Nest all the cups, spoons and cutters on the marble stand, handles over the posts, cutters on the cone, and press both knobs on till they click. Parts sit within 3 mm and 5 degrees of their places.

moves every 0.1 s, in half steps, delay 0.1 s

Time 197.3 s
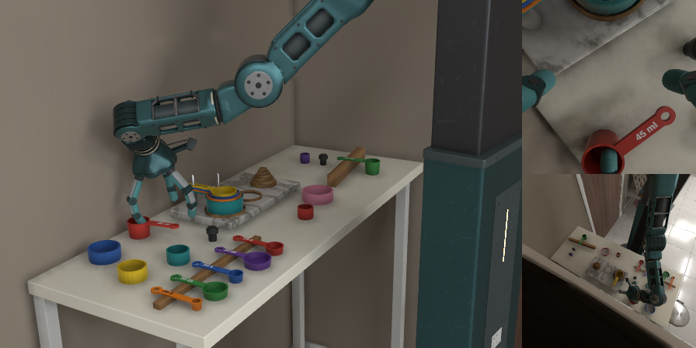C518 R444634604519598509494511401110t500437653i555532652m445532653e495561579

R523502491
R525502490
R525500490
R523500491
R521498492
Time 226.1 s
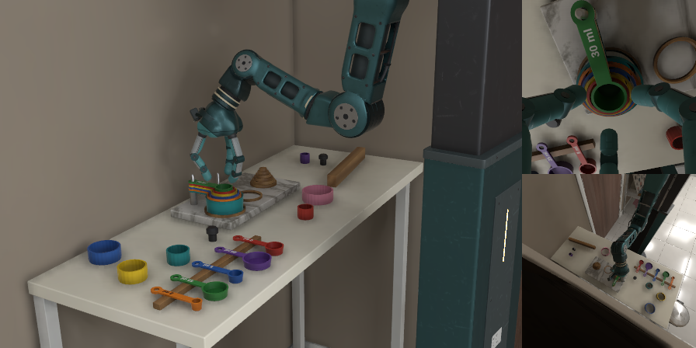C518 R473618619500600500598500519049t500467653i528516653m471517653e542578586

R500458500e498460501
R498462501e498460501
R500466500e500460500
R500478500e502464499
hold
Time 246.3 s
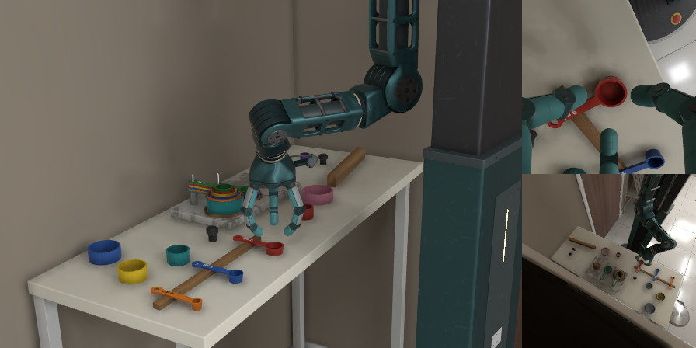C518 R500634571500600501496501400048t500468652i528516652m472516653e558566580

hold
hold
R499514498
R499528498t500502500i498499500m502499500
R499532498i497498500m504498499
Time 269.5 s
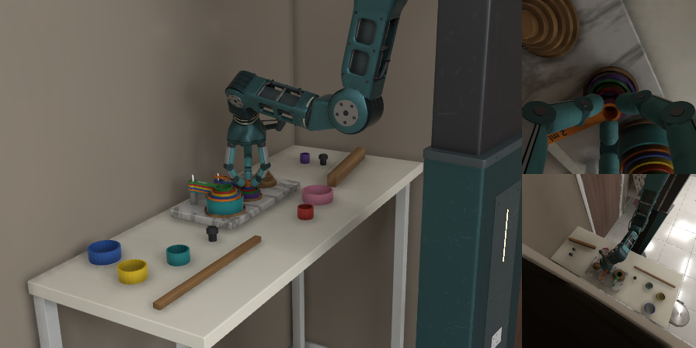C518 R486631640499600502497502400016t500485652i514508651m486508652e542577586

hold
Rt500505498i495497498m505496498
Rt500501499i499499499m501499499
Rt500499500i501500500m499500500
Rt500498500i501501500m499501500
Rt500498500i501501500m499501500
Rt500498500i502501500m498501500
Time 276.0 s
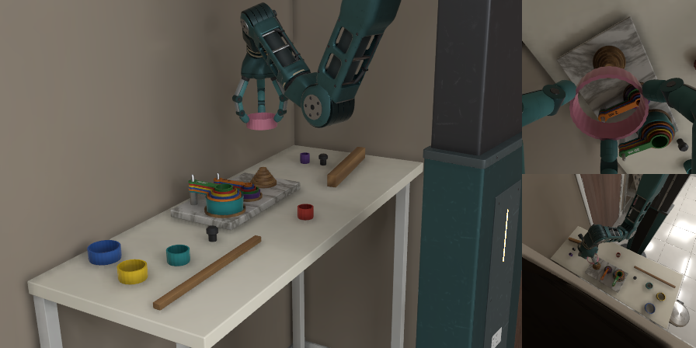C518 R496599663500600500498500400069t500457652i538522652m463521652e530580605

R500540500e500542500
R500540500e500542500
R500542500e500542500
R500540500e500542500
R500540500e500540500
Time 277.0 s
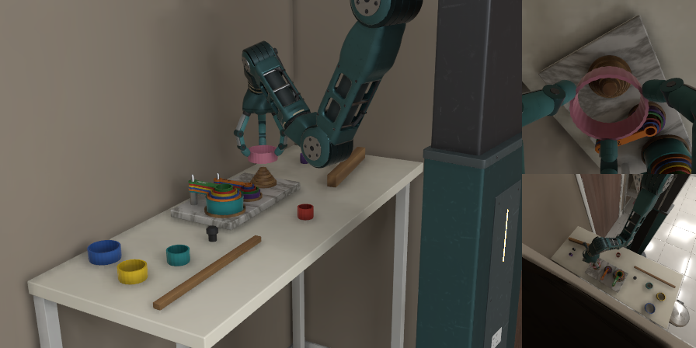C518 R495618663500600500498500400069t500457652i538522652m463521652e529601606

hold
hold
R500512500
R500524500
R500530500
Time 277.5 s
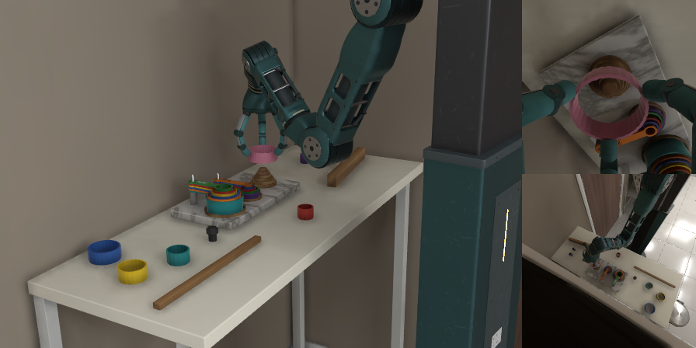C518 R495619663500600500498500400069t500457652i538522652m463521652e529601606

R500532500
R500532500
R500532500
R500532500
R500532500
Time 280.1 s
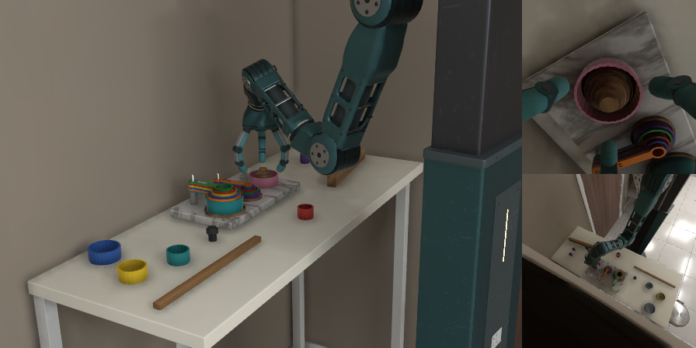C518 R494626662500600500498500400084t500450652i543525652m457525653e532603602

R427462417499496498500t500505499i493496499m507496499
R417484405500494500500t500503500i497498500m503498500
R415496403498494501500t500504500i496498500m504498500
R415500403497494499500t500500501i501500501m499500501
R415500403497494499500
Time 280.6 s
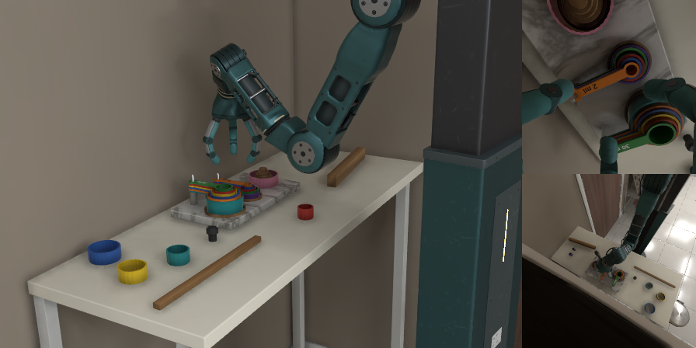C518 R476617641500600501501501400073t500455652i539522652m462522652e521601597

R414500404498494501500t500499500m499501500
R414500404498494501500
R415500403500492500500
R415500403500492500500
R415500403498492501500
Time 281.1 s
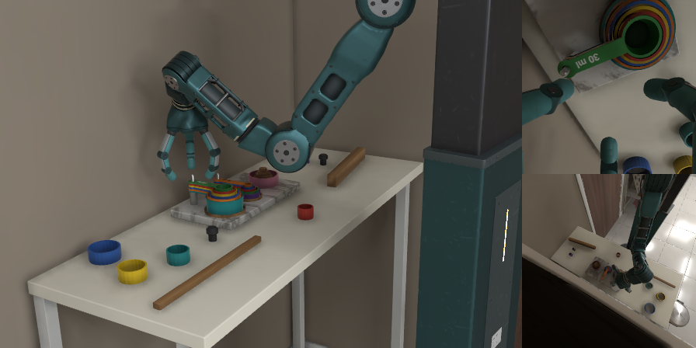C518 R453617614501600501507501400074t500454652i539523653m461523653e508596586

R415500403498494501500
R417500405498494501500
R415500406498494501500
R414506404499494503500
R419516408499496503500
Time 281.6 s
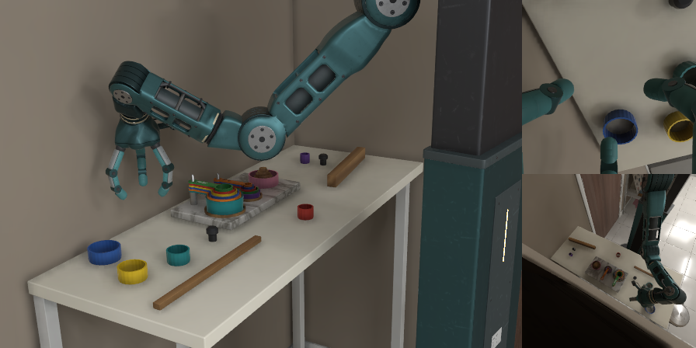C518 R430617588501600500513500401074t500454652i539523653m461523653e493584574

R436544425
R453566447
R473568472
R489552491
R498528501
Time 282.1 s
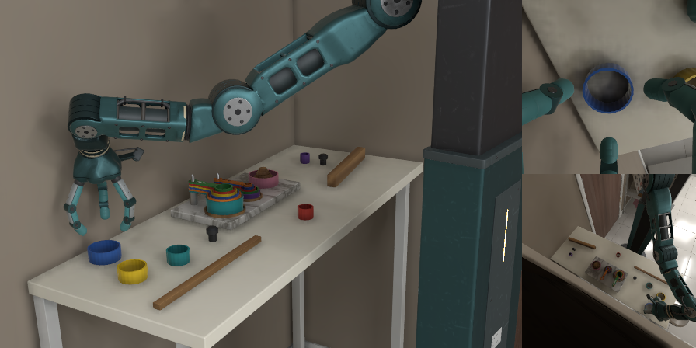C518 R415629571501600501515500401074t500454652i539523653m461523653e482569565

hold
hold
hold
R501502502
hold
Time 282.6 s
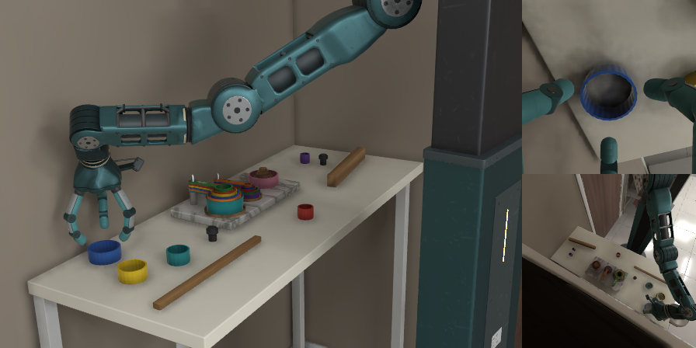C518 R415632571500600500515500401074t500454652i539523653m461523653e482569565

R499502503
hold
hold
hold
R500514500
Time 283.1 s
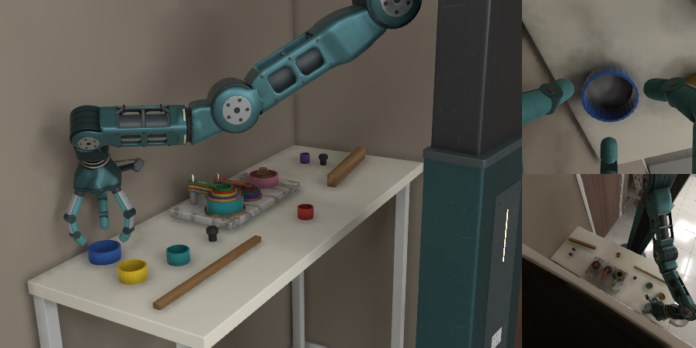C518 R415633571500600500515500401074t500454652i539523653m461523653e482569565

R499526498t500502500i498499500m502499500
R499532498t500504500i495497499m505497499
R499528498t500502500i498499500m502499500
R500518500t500505500i496497500m504498500
R500506500t500505500i496498500m504498500
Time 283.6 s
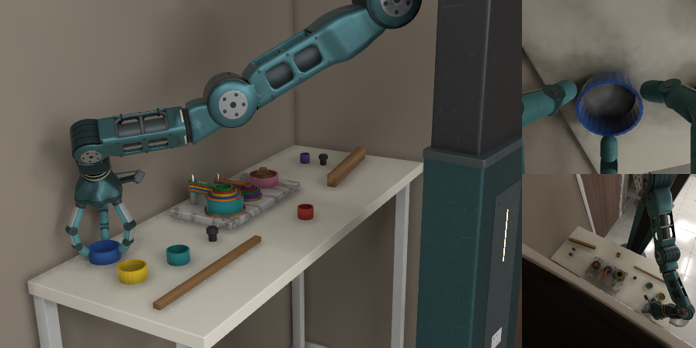C518 R415639571500600500515500401068t500457652i536521652m464521652e481567564

Rt500505500i496497500
Rt500501500i498499500m501499500
Rt500504499i494497499m505497499
Rt500507498i490494497m510494497
Rt500508498i488493497m512493497
R500496500m511494497
R500480500i489494497
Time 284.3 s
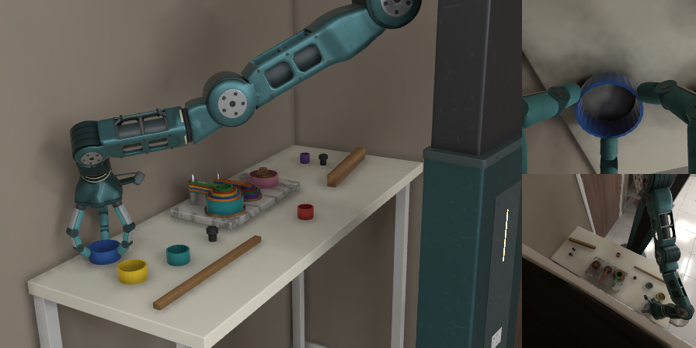C518 R414640571500600500515500401060t500462652i533519652m467519652e480566564

R501460502
R508432509
R516410520
R535408539
R554420560
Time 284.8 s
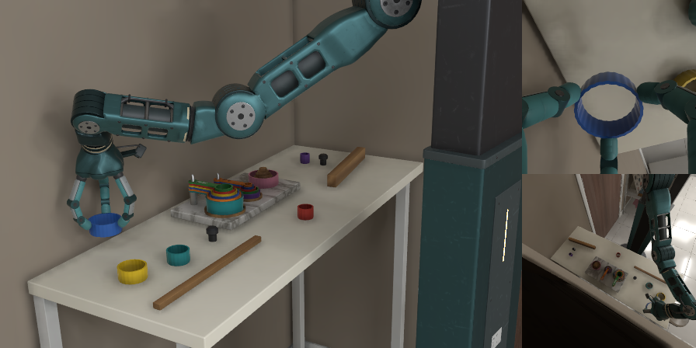C518 R417623574499600500515500401060t500462652i533519652m467519652e484572566

R572448579
R581472592
R585490597
R586498599
R586502599
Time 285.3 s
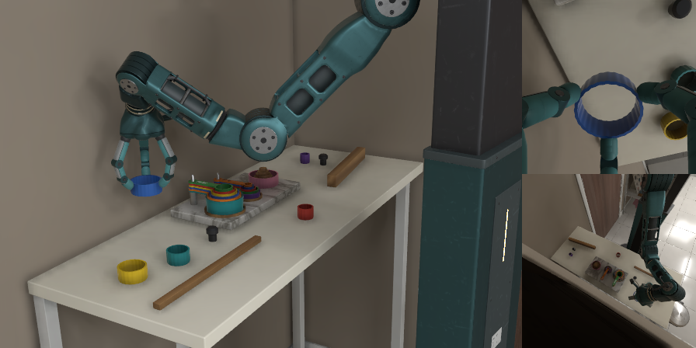C518 R437613596499600500515500401060t500462652i533519652m467519652e495587577

R585502597
R587502598
R587502598
R586500599
R583500595
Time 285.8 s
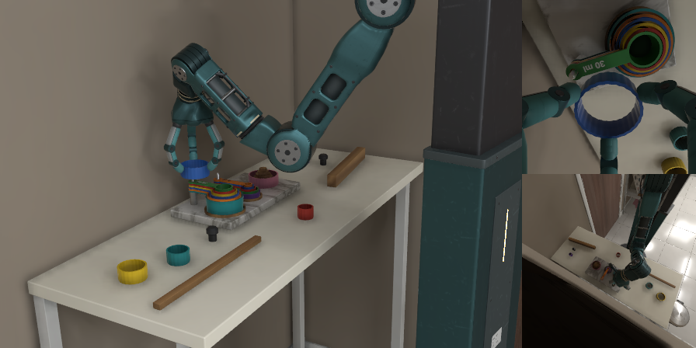C518 R460613622499600500515500401060t500462652i533519652m467519652e510597589

R583500595
R585500597
R585500597
R585500594
R579504589
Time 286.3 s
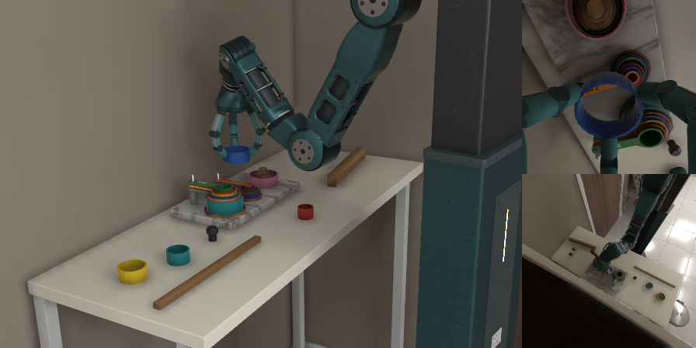C518 R483613648500600500515500401060t500462652i533519652m467519652e522600600

R570508580
R547522553
R523532526
R507524507
R501508502
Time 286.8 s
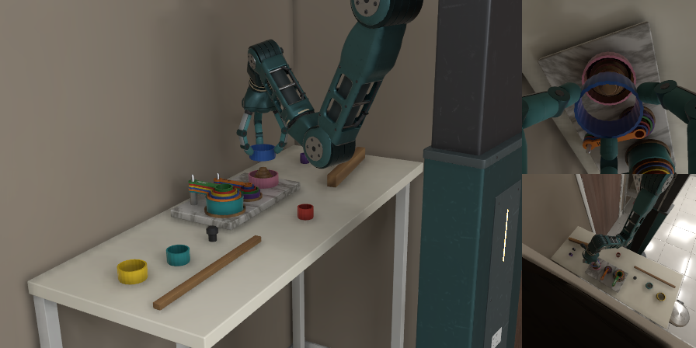C518 R496618663500600499515499401060t500462652i533519652m467519652e531602606

hold
hold
hold
hold
R499498498
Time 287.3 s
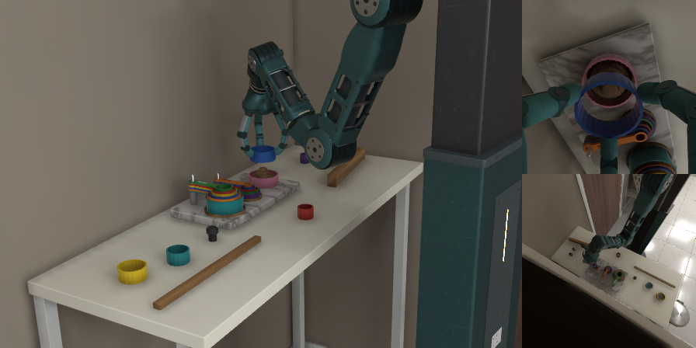C518 R496619663500600500515500401060t500462652i533519652m467519652e531602606

hold
R499498498
hold
hold
R500512500
R500524500
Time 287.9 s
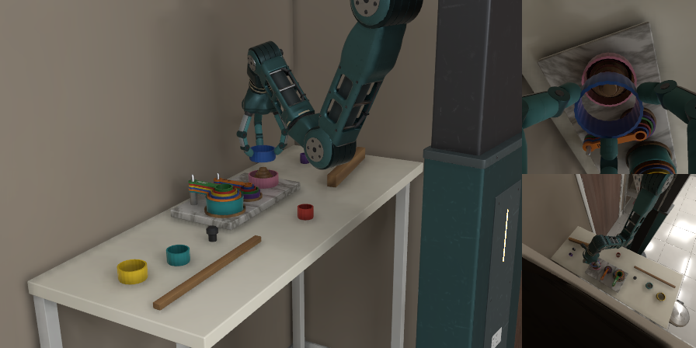C518 R496618663500600500515500401060t500462652i533519652m467519652e531602605

R500530500
R500534500
R500534500
R500534500
R502532499
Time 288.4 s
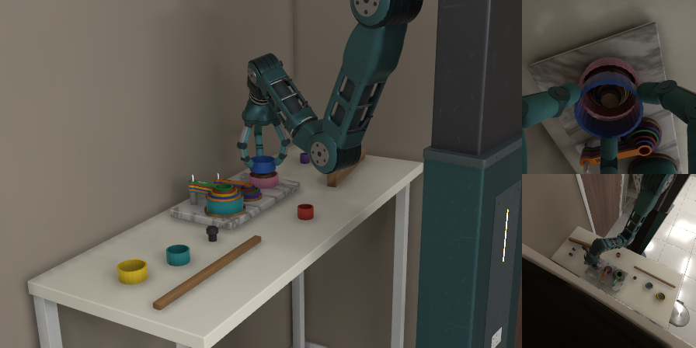C518 R495626663500600500515500401060t500462652i533519652m467519652e533604602

R502528499
R500516500
hold
hold
Rt500506499i492495498m508495499
Rt500502500i497498500m503498500
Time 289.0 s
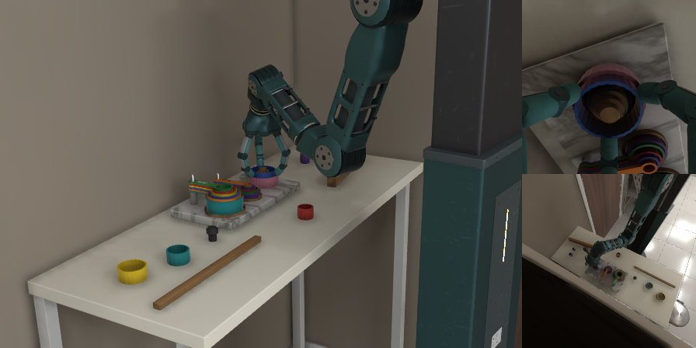C518 R495632663500600500515500401060t500462652i533519652m467519652e535605600

Rt500499500i501500500m499500500
Rt500499500i501501500
Rt500498500i501501500m499501500
Rt500498500i502501500m498501500
Rt500495500i504503500m496503500
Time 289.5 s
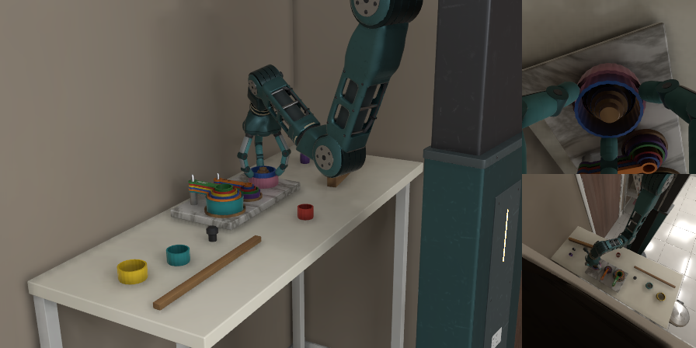C518 R495632663500600500515500401064t500460652i535520653m465520652e535605600

hold
hold
hold
R500498500t500499500
R500482500
R498462497
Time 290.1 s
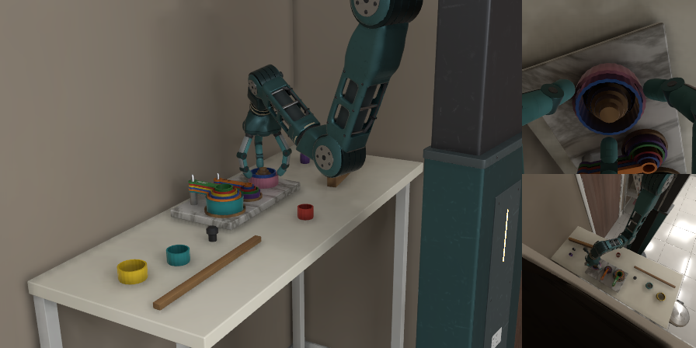C518 R496632663500600500515500401073t500455652i539522653m461522652e535605600

R490440482500498500500
R479428463t500503500i497498500m502499500
R462444431500496500500t500502500
R447472406499492498500t500505499i493496498m507496499
R442492392499488498500t500501500i499500500m501500500
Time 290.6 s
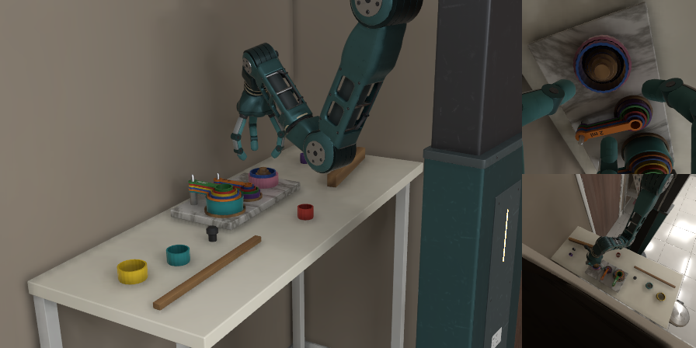C518 R491618655499600501517501401070t500456652i537521653m462522652e530603602

R440498389499486498500t500504499i496497499m504498499
R441500390497486499500t500501501i501501501m499500501
R440500393498488501500
R440502393498488501500
R439502391498490501500
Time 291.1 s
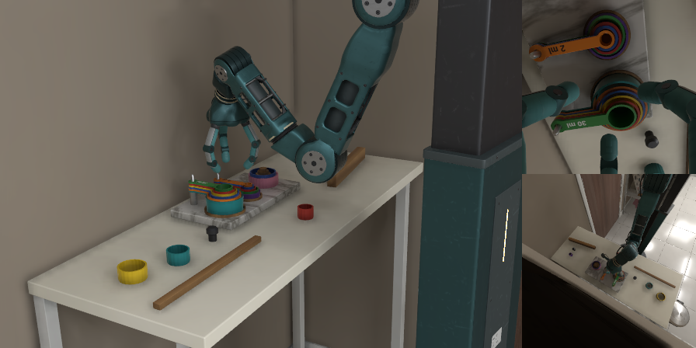C518 R475616626500600501528501404064t500460653i534520653m465520653e525604590

R439500391498494501500
R441500390
R441500390501498504500
R442500392502496506500
R442500392502496506500
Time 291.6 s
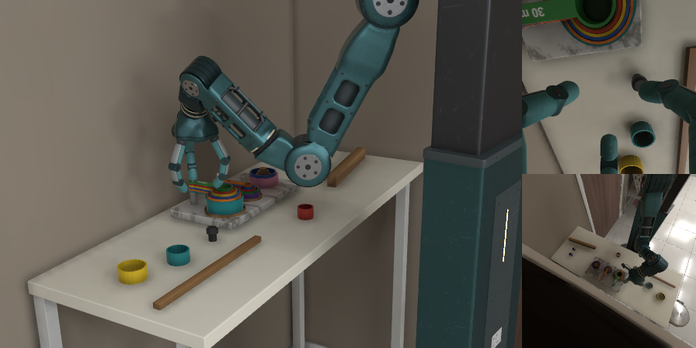C518 R459617596499600501533502406065t500459653i535520653m464521653e516601578

R439498391499496506500
R439498391
R440500393
R441508395497502495500
R442520399494506492500
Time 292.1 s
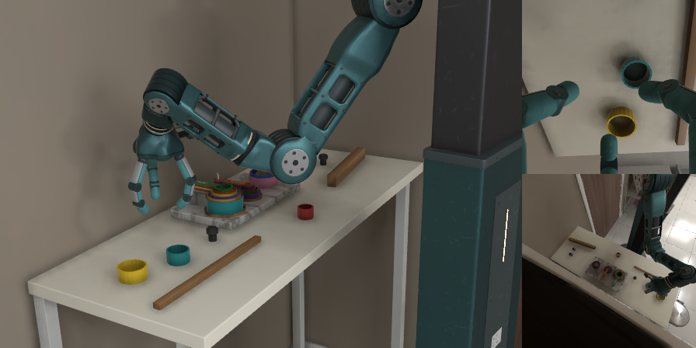C518 R443617567496600502535504406065t500459653i535520653m464521653e506594564

R454546420495506493500
R470568446
R485566471
R494548492
R500526500
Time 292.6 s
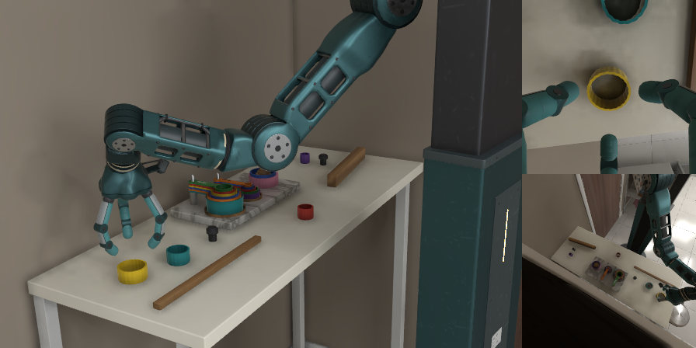C518 R432629548501600501532500405065t500459653i535520653m464521653e498585555

R501510502
hold
hold
R498514501
R497526499t500501500i499499500m501499500
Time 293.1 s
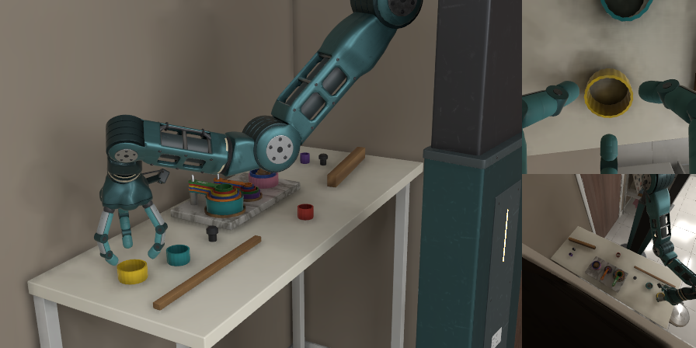C518 R432632548500600500532500405065t500459653i535520653m464521653e498586555

R499532498t500505499i495497499m506497499
R500530500t500503500i498499500m502499500
R500520500t500505500i495497500m505497500
Rt500505500i496498500m504498500
Rt500505500i496497500m505497500
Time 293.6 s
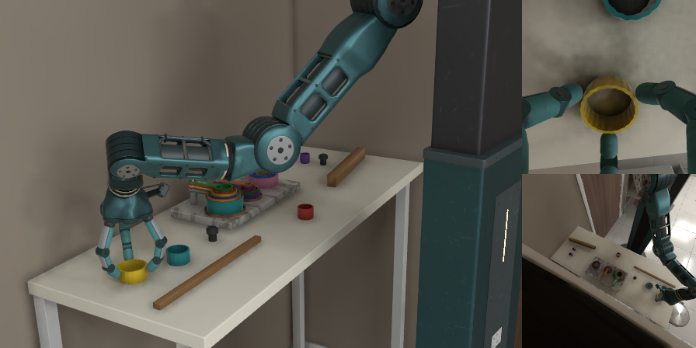C518 R432640548500600500532500405057t500464653i532518653m468519653e499586555

Rt500503499i497498499m504498499
R501500502t500506498i492495497m508495497
R501498502t500508497i488493496m511493496
R501482502i489494496
R501462502
R504436509
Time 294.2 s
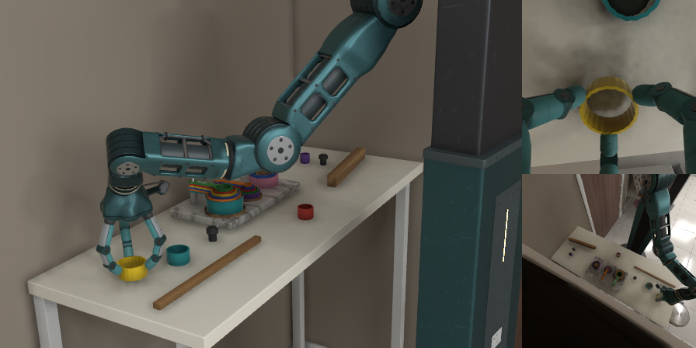C518 R432637548500600500532500405050t500467652i529517652m471517652e499586556

R511418519
R526418545501498504500
R541430574502494506500
R552456593503494505500
R557480604503496505500
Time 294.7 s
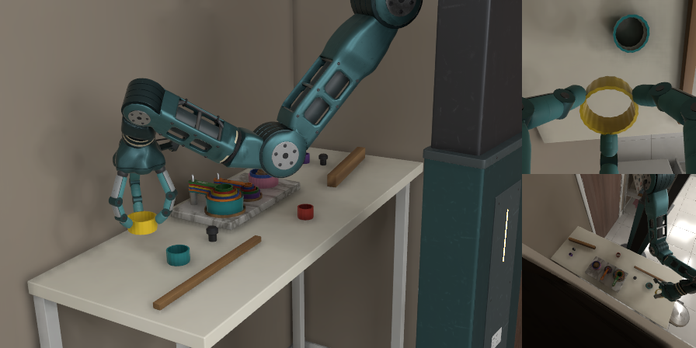C518 R438617559496600500535502406050t500467652i529517652m471517652e502590560

R560496607503500501500
R558500608
R558502608501502494500
R558502608500504493500
R558500608498504494500
